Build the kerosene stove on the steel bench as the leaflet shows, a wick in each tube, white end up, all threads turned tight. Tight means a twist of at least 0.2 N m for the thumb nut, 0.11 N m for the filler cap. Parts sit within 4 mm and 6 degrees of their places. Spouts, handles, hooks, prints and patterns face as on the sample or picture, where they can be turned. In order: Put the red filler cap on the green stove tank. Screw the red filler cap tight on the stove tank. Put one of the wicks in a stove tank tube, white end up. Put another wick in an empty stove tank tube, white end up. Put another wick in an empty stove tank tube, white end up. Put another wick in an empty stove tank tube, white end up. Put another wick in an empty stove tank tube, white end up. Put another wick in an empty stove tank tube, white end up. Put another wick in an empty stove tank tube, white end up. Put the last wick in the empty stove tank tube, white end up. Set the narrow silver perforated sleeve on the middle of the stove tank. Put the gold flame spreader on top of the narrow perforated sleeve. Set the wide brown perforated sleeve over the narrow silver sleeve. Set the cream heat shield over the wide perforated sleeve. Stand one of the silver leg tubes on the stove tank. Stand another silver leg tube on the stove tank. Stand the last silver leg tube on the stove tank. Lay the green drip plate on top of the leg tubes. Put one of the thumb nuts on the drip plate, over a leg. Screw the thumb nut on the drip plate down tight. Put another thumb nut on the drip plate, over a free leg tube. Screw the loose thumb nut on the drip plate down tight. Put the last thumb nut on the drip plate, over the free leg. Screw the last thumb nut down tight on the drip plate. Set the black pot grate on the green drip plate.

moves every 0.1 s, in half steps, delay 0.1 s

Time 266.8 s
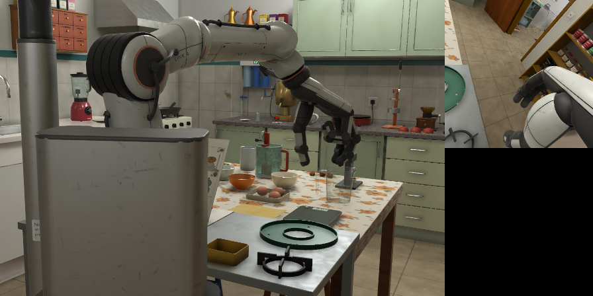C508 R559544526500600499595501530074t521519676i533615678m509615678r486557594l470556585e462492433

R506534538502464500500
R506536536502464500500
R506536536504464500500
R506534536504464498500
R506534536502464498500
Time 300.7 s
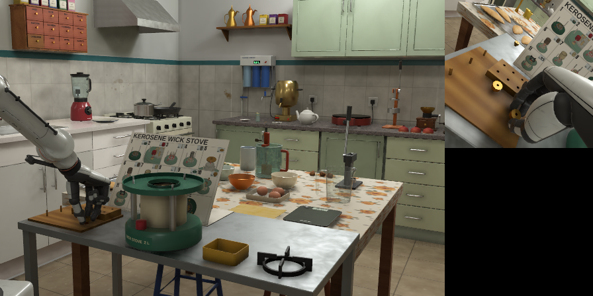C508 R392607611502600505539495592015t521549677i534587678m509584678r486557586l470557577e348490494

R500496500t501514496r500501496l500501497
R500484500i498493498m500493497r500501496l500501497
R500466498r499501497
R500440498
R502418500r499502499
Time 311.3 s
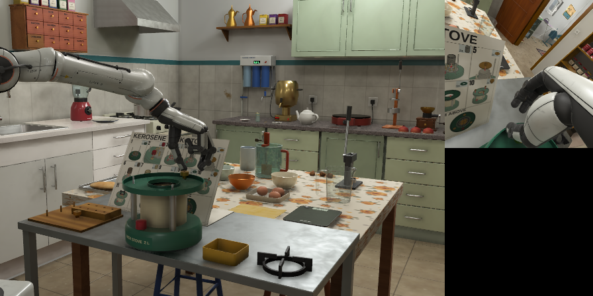C508 R473564606510599502597489521032t522540677i534594678m509594678r486558593l469556584e365492516

R473498441
R511500441t500499500
R536500456
R525506487
R503508512
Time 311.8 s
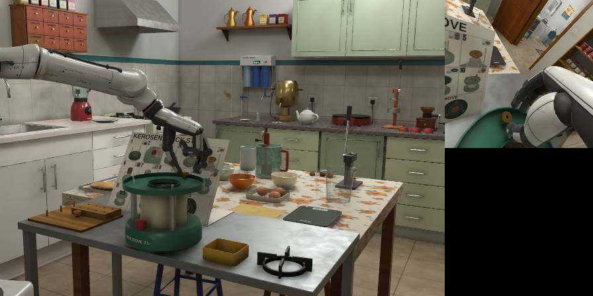C508 R475564595510599503597490521034t522539677i534594678m509594678r486558593l469556584e361491511

R487506529
R487502533
R498500534
R511498532
R525498523t501503500
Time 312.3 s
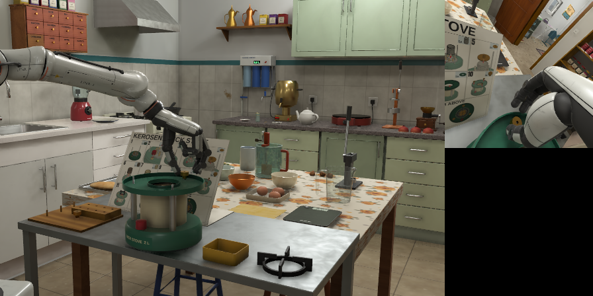C508 R473565602510599502597489521036t521537677i534594678m509594678r486558593l469556584e363492514

R531498513
R525492513t500505499
R509488514t499506499
R476490503t498504499
R451496488500500500500t499500500
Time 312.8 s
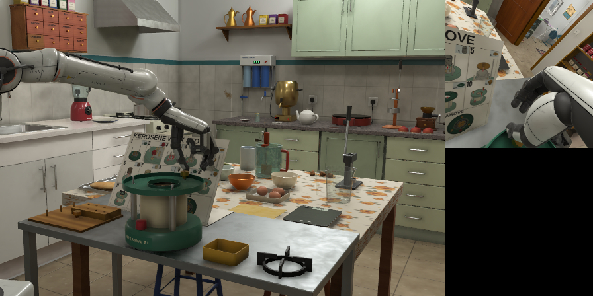C508 R478564607510599502597490521032t522540677i534594678m509594678r486558593l469556584e368493519

R454500464498500506500t499498500
R476504449497500512500
R492504458
hold
hold
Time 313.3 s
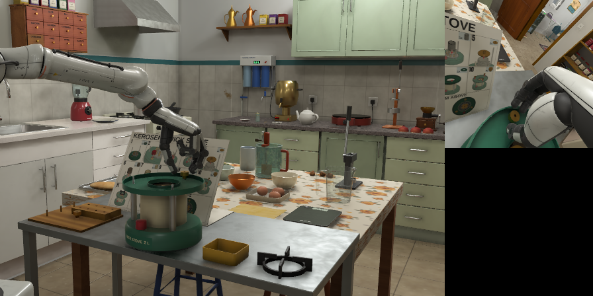C508 R470565598505600501598495521034t521539677i534594678m509594678r486558593l469556584e362491512

hold
R519496481502500494500
R535494466503500488500
R521498481
R498504510
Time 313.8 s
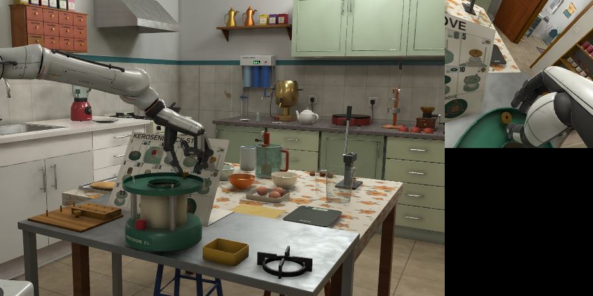C508 R475564594510600502597490521034t521539677i534594678m509594678r486558593l469556584e362491511

R487508529
R487504533t501500500
R498500534
R511496534t503502500
R527498525t503504500
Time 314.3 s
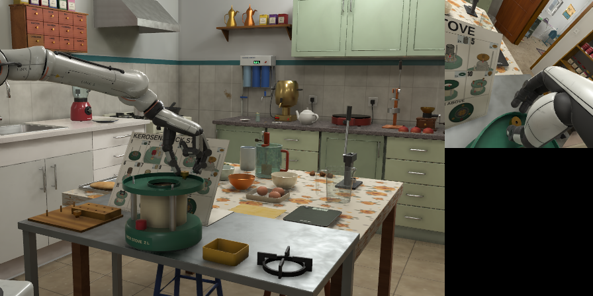C508 R474565602510599502597490521038t520535677i534594678m509594678r486558593l469556584e363492514

R533496515
R527492511t501507499
R509488514t499506499
R474490505t498504499
R448496490t498499500
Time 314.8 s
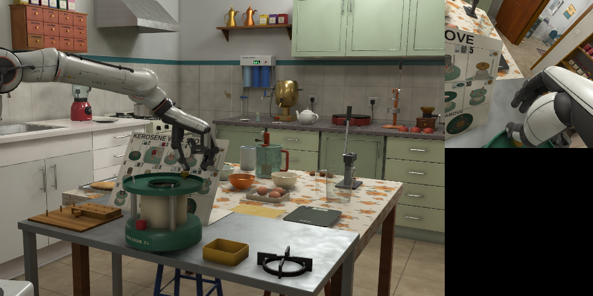C508 R477564607510600502597490521032t523541676i534594678m509594678r486558593l469556584e368493518

R450498462
R473498441
R511498439t500499500
R536500456t500499500
R527506487
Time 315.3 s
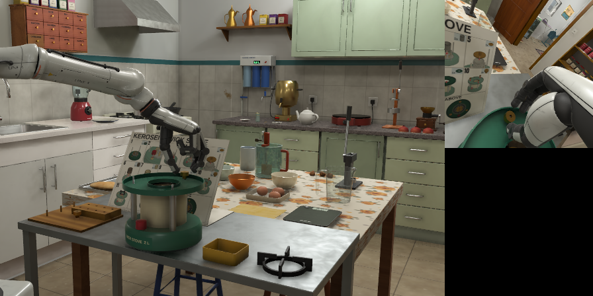C508 R474564595510599503597489521034t521539677i534594678m509594678r486558593l469556584e361491510

R503508512
R485506529
R485502533
R498500536
R511498534t504502500
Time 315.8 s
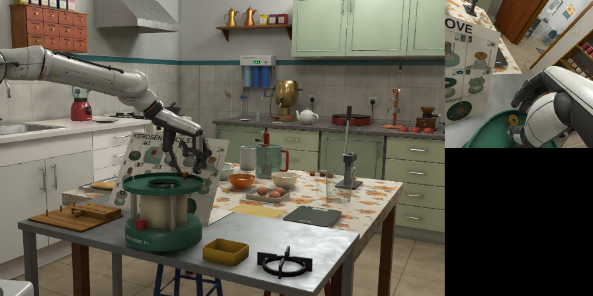C508 R473565601510599502597490521037t519536677i534594678m509594678r486558593l469556584e364492514

R525498523t504504500
R533496515
R527492513t500507499
R509490514t498507499
R476490505t498504499
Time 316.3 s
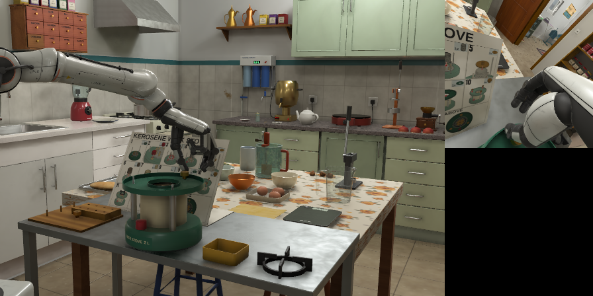C508 R479564606510600502597490521033t523540677i534594678m509594678r486558593l469556584e369493519

R448496490t499499500
R450496462
R473498441
R511498441t499499500
R536500458
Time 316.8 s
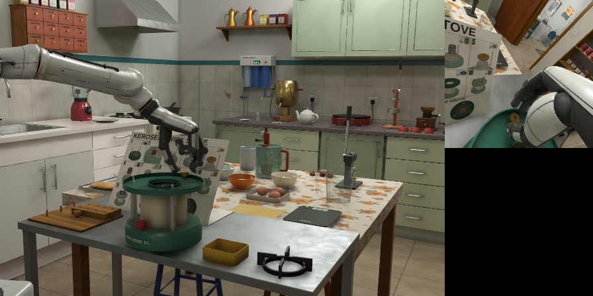C508 R471564598511599502597489521033t522540677i534594678m509594678r486558593l469556584e361491511

R527506487
R500508510
R485506529
R485502533
R498500536t503501500
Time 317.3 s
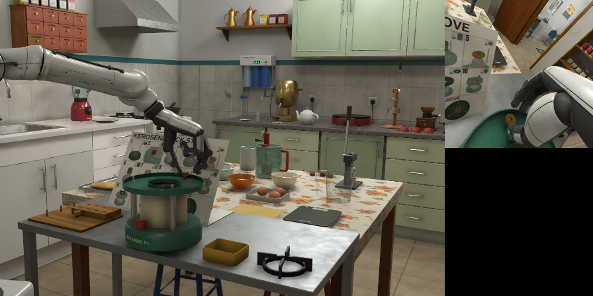C508 R474565598510599502597490521036t519537677i534594678m509594678r486558593l469556584e362491512

R511498534t503502500
R527498523
R533498515t502505499
R527494513t501507499
R511490514t499507499
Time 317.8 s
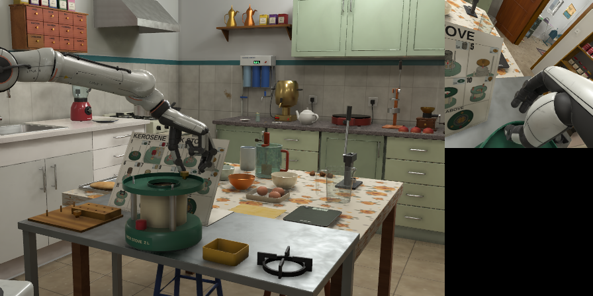C508 R478565606509600502597490521035t524538677i534594678m509594678r486558593l469556584e368493519

R476490505t498504499
R448494490t498499500
R450496462
R471498441
R511500439
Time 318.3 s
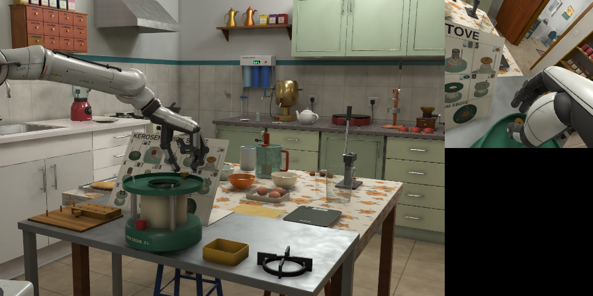C508 R470564600511599502597489521033t522540677i534594678m509594678r486558593l469556584e361491511

R536500456t500499500
R527504487
R503508512
R485506529
R485502533
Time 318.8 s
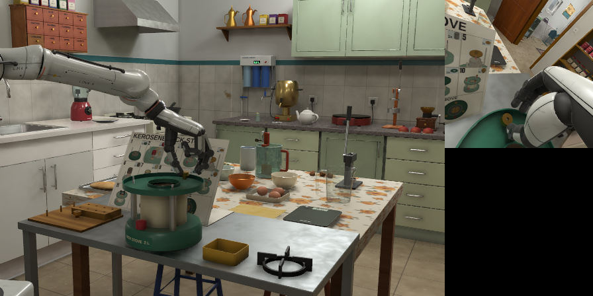C508 R474565597510600502597490521035t520538676i534594678m509594678r486558593l469556584e362491511

R498500534
R511500534t503502500
R527500525t503504500
R533498515t503506500
R527492513t501507499
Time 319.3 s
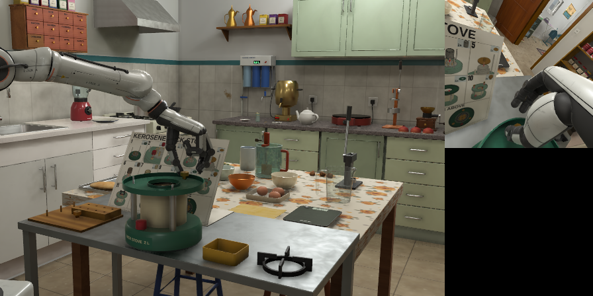C508 R477565605509600502597490521038t524535678i534594678m509594678r486558593l469556584e367493518

R511488514t499507499
R476490505t498504499
R451496488t498499500
R456498464498500504500
R476502449497500512500
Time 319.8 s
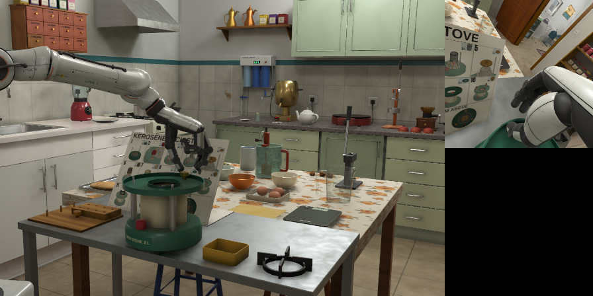C508 R472564603509600501597491521033t522540677i534594678m509594678r486558593l469556584e364492515

R492504460
Rt500499500
hold
hold
R517496483502500494500
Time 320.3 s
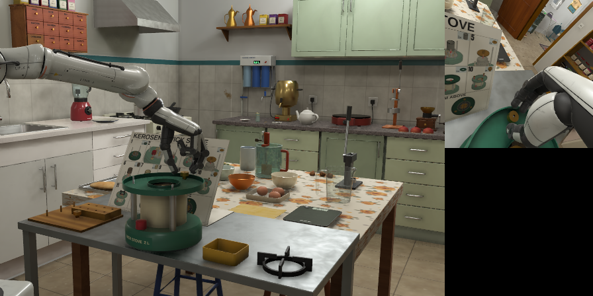C508 R471564598505600500598495521034t521539677i534594678m509594678r486558593l469556584e363491513

R531494471503500488500
R519498485
R498504510
R487508529
R485502533
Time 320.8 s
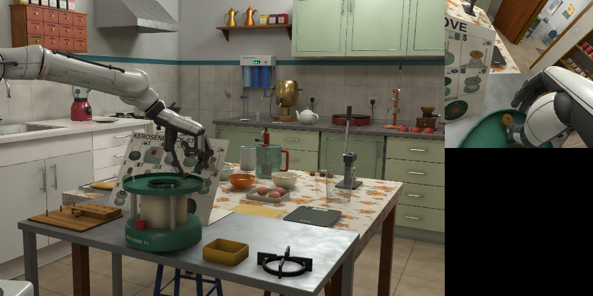C508 R474565598510599502597490521034t519538676i534594678m509594678r486558593l469556584e362491512

R498502536
R511500534t504502500
R525502523
R531498513
R525492511t500504499
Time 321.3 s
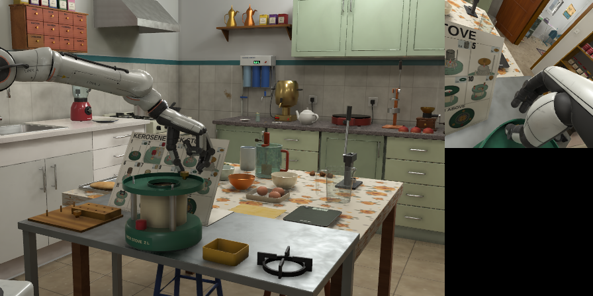C508 R477565605510600502597490521035t523537677i534594678m509594678r486558593l469556584e368493518

R507488514t499503499
R474490505t498501500
R448496490
R450498462
R473498441t500499500
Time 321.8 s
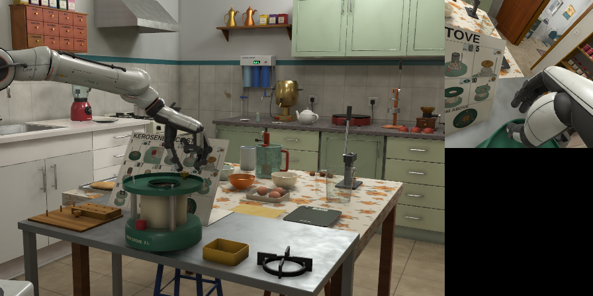C508 R471564604511599502597489521033t522539677i534594678m509594678r486558593l469556584e363492514

R509498440
R536500458
R527506487
R503508512
R485506527
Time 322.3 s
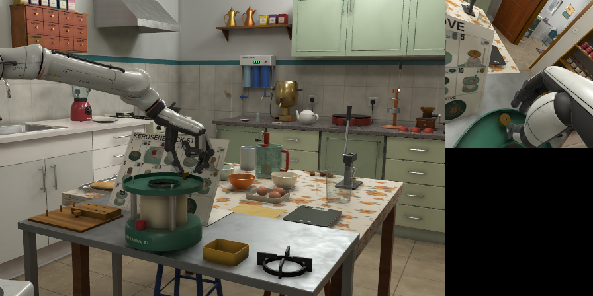C508 R475565596510599502597490521034t520539677i534594678m509594678r486558593l469556584e362491512

R485502533t501500500
R498500536
R512500536t503502500
R525500523t503504500
R533498515
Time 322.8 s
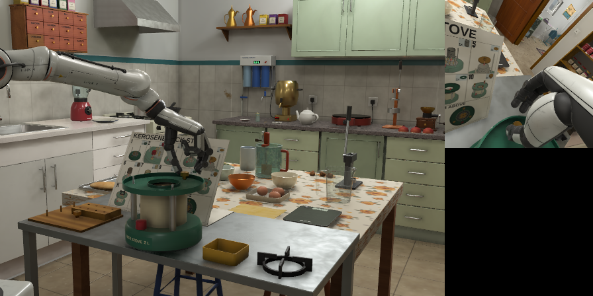C508 R475565604510600502597490521037t522536677i534594678m509594678r486558593l469556584e365492515

R525492513t500505499
R509490514t499505499
R474490505t499501500
R448496490t499499500
R450498462t499498500
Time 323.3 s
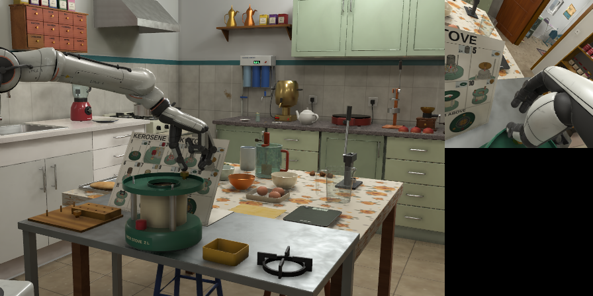C508 R475564607510600502597490521033t522540677i534594678m509594678r486558593l469556584e368493518

R473498441
R511498441
R536500456
R527506485
R503508512
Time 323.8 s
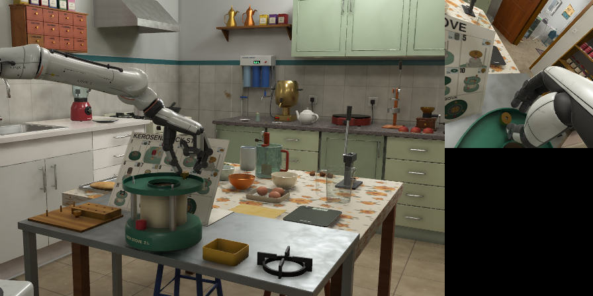C508 R475564595510599502597490521034t522539677i534594678m509594678r486558593l469556584e362491511

R485506529
R485502533
R498500536
R512498536t503503500
R525500523t503504500
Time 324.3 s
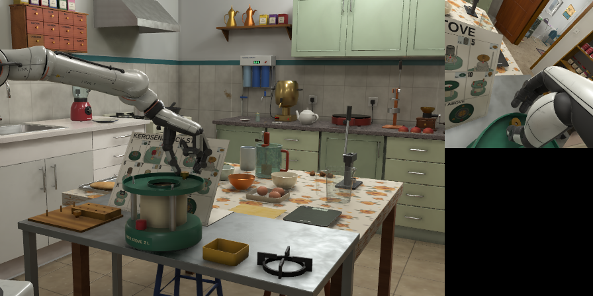C508 R474565603510600502597490521038t520535677i534594678m509594678r486558593l469556584e365492515

R533498515t502505500
R525492513t501506499
R509490514
R474490505t499501500
R448496490t498499500
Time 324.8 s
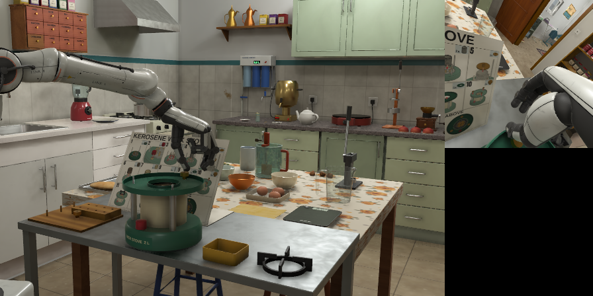C508 R477564607509600502597490521032t523541676i534594678m509594678r486558593l469556584e368493518

R450496462t498498500
R473498441
R511498439t500499500
R536500456
R527506487
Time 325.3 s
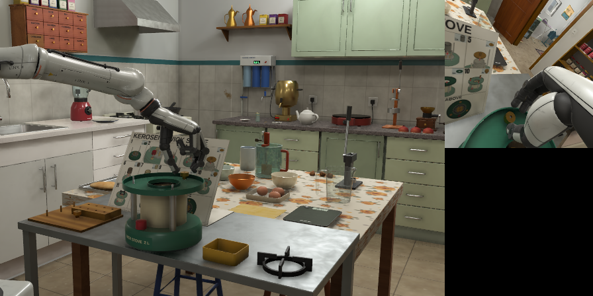C508 R474564595510599502597489521034t521539677i534594678m509594678r486558593l469556584e361491511

R501508512
R485506529
R485502533
R498500536
R513498533
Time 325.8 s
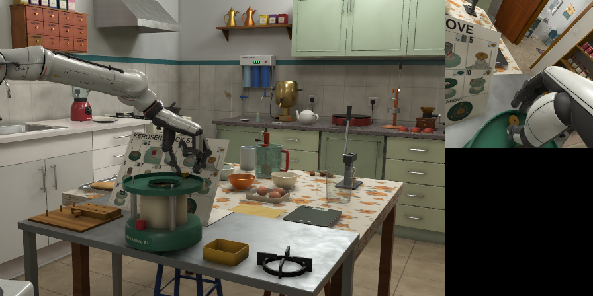C508 R473565602510599502597490521036t521536677i534594678m509594678r486558593l469556584e364492514

R527500523t502503500
R531498513
R525492513t500506499
R509488514
R476492505
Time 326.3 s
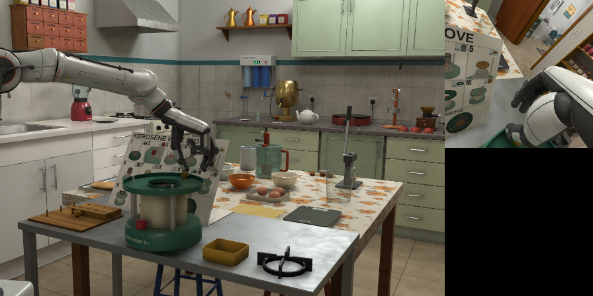C508 R479564607510600502597490521033t522540676i534594678m509594678r486558593l469556584e369493519

R451496488t499499500
R456500464498500504500t499498500
R476502447497500512500
R492502460
hold
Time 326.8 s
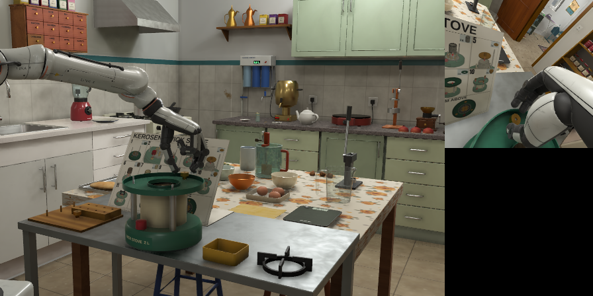C508 R471564599505600501598495521034t521539676i534594678m509594678r486558593l469556584e363491513

hold
hold
R517498481502500494500
R531496469503500488500
R519500483
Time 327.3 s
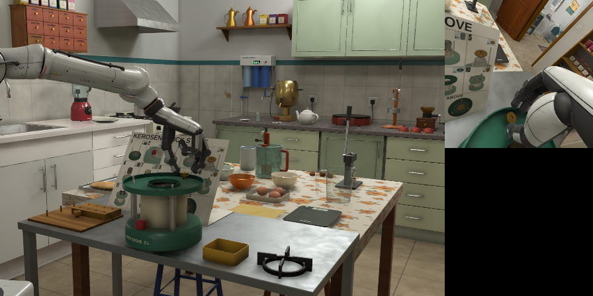C508 R474564596509600502597491521034t521539676i534594678m509594678r486558593l469556584e362491511

R498506510
R487508527
R487502533
R498500536
R511498534t503502500
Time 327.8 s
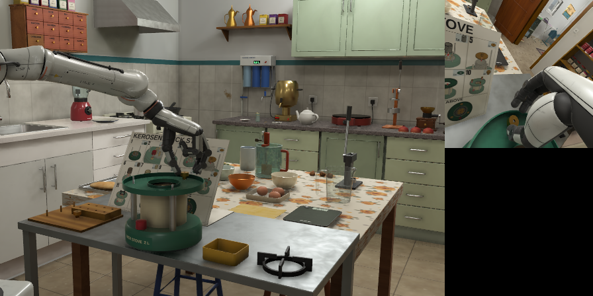C508 R473565601510599502597490521036t519536677i534594678m509594678r486558593l469556584e363491513

R525500523t502503500
R531498513t501504500
R525492511
R507488514t499503500
R474490505t499501500
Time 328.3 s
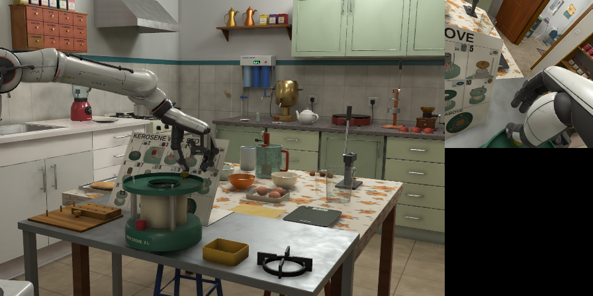C508 R479564606510600502597490521033t523540677i534594678m509594678r486558593l469556584e369493519

R448496490t499499500
R450498462
R473498441
R511498441
R536500456
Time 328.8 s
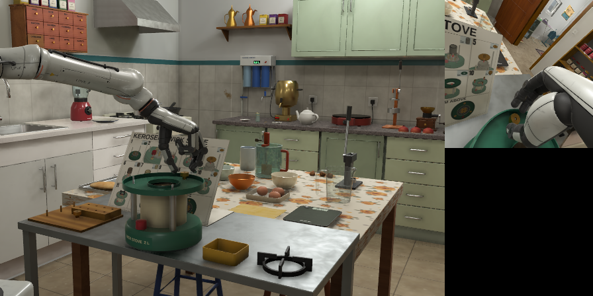C508 R471563597511599502597489521034t522539677i534594678m509594678r486558593l469556584e361491511

R525506485
R501508512500500500500
R485506529
R487502533
R498502536t503500500
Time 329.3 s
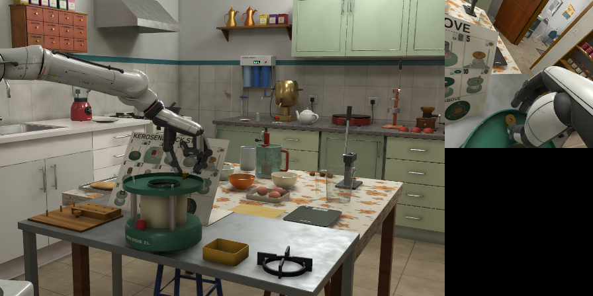C508 R473565598510599502597490521035t519538677i534594678m509594678r486558593l469556584e362491512

R512500536
R525500525t503503500
R533498515t502504499
R525492513t501505499
R507488514t499504499
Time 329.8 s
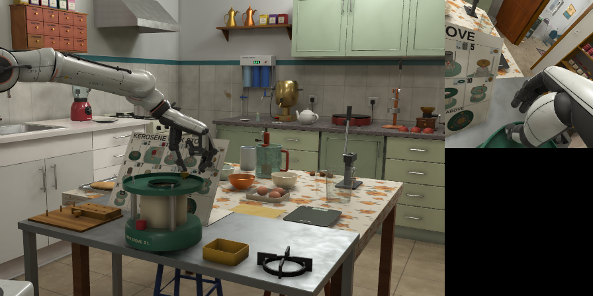C508 R479565606510600502597490521034t523539677i534594678m509594678r486558593l469556584e368493519

R474490505t499501500
R448496490t498499500
R450498462
R473498441
R511498439
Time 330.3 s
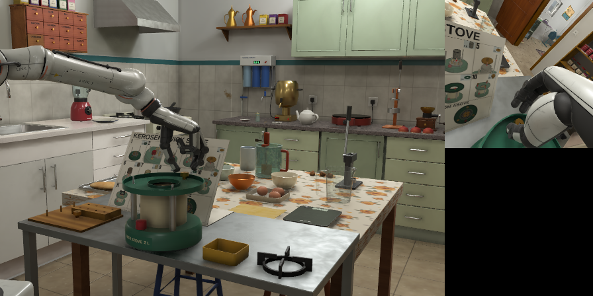C508 R470564600511599502597489521034t521539676i534594678m509594678r486558593l469556584e361491511

R536500456
R527506487
R503508512
R485506529
R485502533
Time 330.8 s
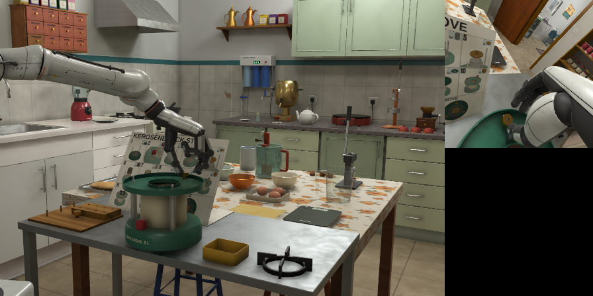C508 R474565598510599502597490521034t518539676i534594678m509594678r486558593l469556584e362491512

R498502536t504500501
R512500536
R525500523t504503500
R531498515
R525494513t500504499
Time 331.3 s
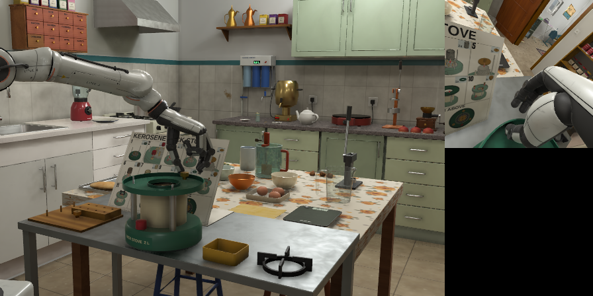C508 R477565605510600502597490521036t524537677i534594678m509594678r486558593l469556584e367493518

R507490514
R474490505t499501500
R448494490t499499500
R450496462
R471498441t499499500
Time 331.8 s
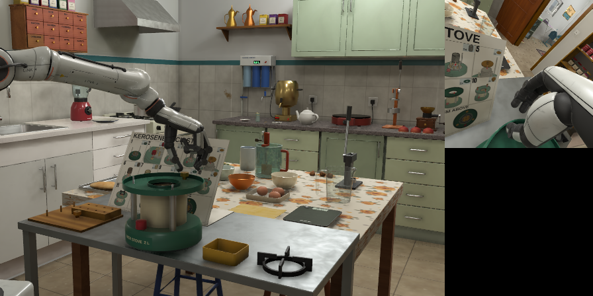C508 R472564605510599502597489521034t522539677i534594678m509594678r486558593l469556584e365492516

R511500441
R536500456
R527504485
R500508510
R485508529
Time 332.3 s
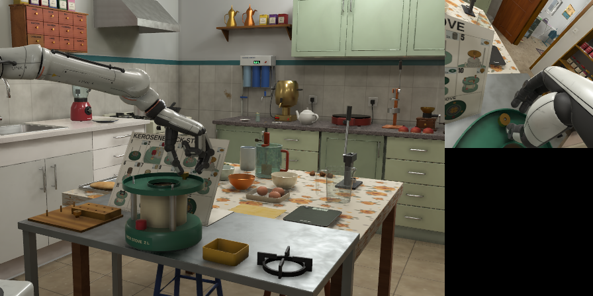C508 R475564595510599503597490521034t522539677i534594678m509594678r486558593l469556584e362491511

R486502535
R500500534
R513498531
R525500523t501503500
R531498515t501505499
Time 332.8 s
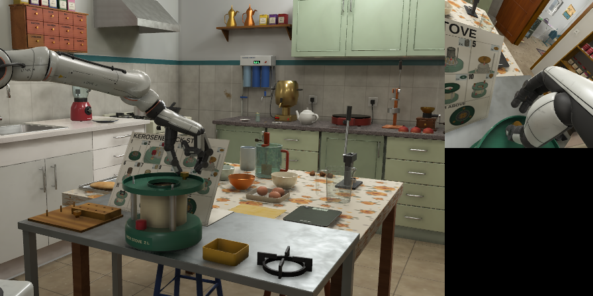C508 R475565604510600502597490521038t522535677i534594678m509594678r486558593l469556584e366492517

R525494513
R509488512t499505499
R476490503t499501500
R451496488t499499500
R456500464498500506500
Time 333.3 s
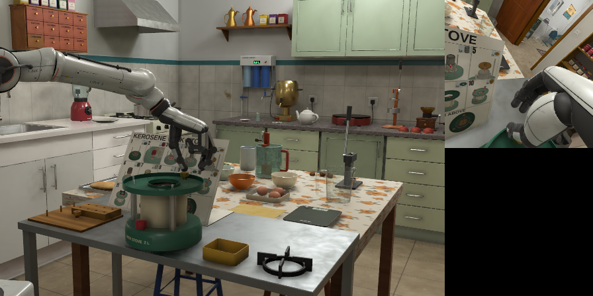C508 R475564606510599502597490521032t522540676i534594678m509594678r486558593l469556584e368493518

R476502449497500512500
R492502460
hold
hold
hold
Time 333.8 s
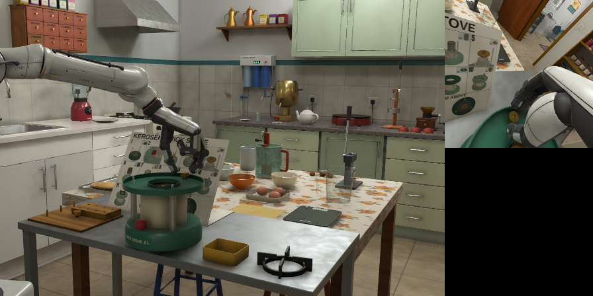C508 R470564599505600501598495521034t521539676i534594678m509594678r486558593l469556584e363491513

R517496481502500494500
R531494467504500490500
R519498481502500492500
R498506508
R485508529500500498500
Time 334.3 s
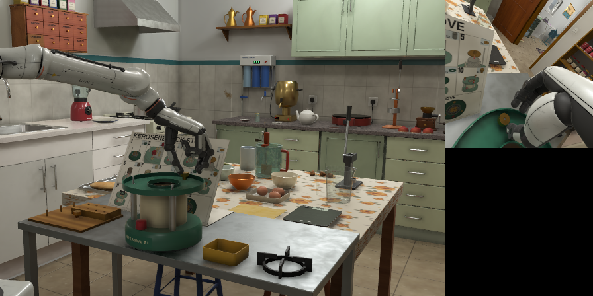C508 R475564596510599502597490521034t521539676i534594678m509594678r486558593l469556584e362491511

R487502533
R498498534
R511500532
R525500523t502502500
R533498515
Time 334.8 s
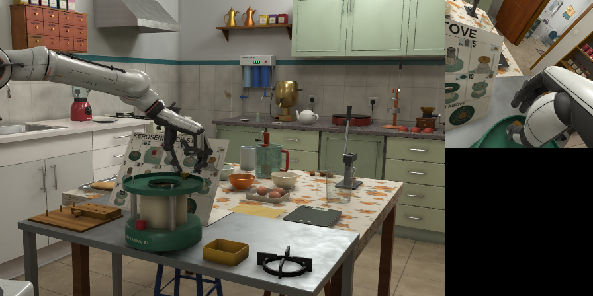C508 R475565604510599502597490521037t521536677i534594678m509594678r486558593l469556584e365492515

R527494513t501505500
R509490514
R474490503t499502500
R447494488t499499500
R450496462
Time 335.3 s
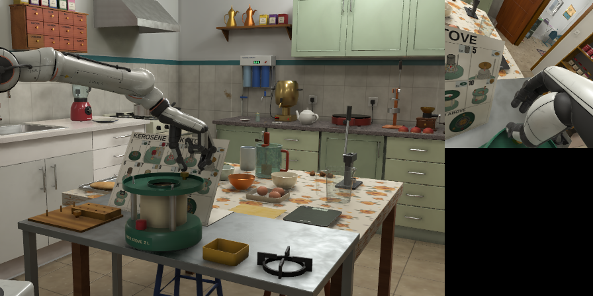C508 R473564606511599502597489521033t522540677i534594678m509594678r486558593l469556584e365492516

R473498441
R511500439
R536500456
R527504487
R501508512
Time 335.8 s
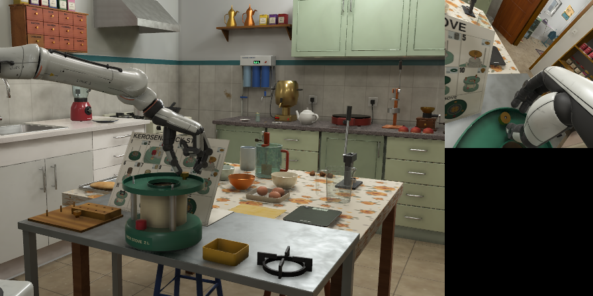C508 R475564594510599502597489521034t522539677i534594678m509594678r486558593l469556584e361491510

R485506529
R485502533
R498500534
R513500533
R527500523
